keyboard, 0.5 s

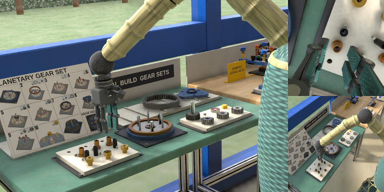R -161 521 1429, 1 100 0, -72 1 -69, 36. Camera 615, -2 28 96, 100 6 0

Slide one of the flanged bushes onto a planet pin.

> a2 f3 s3
